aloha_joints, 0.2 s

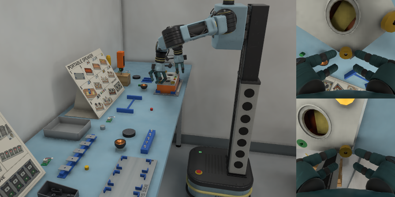R joints 48 42 -78 120 62 -93 156, 314 -118 63, -14 -2 -99, 15 -99 0, 35, tips 19 -26 110, 19 26 110, -19 25 110, -19 -25 110. L joints 78 34 -106 105 -114 75 -153, 433 118 63, 11 9 -99, -64 77 0, 34, tips 19 25 110, 19 -26 110, -19 -25 109, -19 25 109. Torso joints 756. Base. Camera 149 1610 597, 20 -90 -39, -98 -22 -1
[1.370, 0.591, -1.854, 1.832, -1.987, 1.303, -2.664, 0.31, 0.019, 0.025, 0.110, 0.019, -0.026, 0.110, -0.019, -0.025, 0.109, -0.019, 0.025, 0.109, 0.834, 0.739, -1.361, 2.092, 1.087, -1.625, 2.718, 0.31, 0.019, -0.026, 0.110, 0.019, 0.026, 0.110, -0.019, 0.025, 0.110, -0.019, -0.025, 0.110, 0.756, 0.000, 0.000, 0.000]

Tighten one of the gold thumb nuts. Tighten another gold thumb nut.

[1.330, 0.586, -1.797, 1.815, -1.956, 1.393, -2.211, 0.31, 0.019, 0.025, 0.110, 0.019, -0.026, 0.110, -0.019, -0.025, 0.109, -0.019, 0.024, 0.109, 0.906, 0.735, -1.431, 2.095, 1.083, -1.648, 2.266, 0.31, 0.019, -0.025, 0.109, 0.019, 0.026, 0.111, -0.019, 0.025, 0.110, -0.019, -0.025, 0.110, 0.756, 0.000, 0.000, 0.000]
